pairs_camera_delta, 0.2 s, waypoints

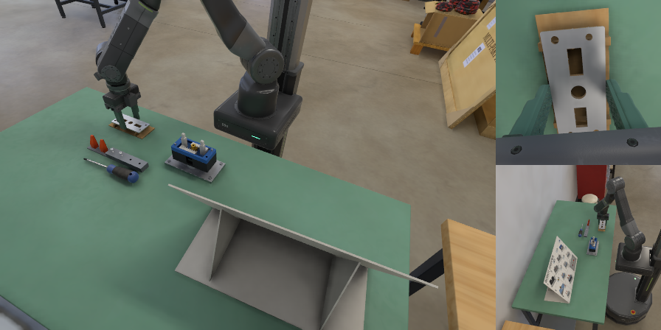R -416 -156 926, -7 70 71, 42 -63 66, 55. Base. Camera 612, 7 -70 -71

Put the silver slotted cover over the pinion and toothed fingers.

position x=+1 y=-14 z=-14 rotation rx=+0.2 ry=+0.1 rz=-0.1 grip=-10 | base forward=+0 left=-1 turn_left=+0.0
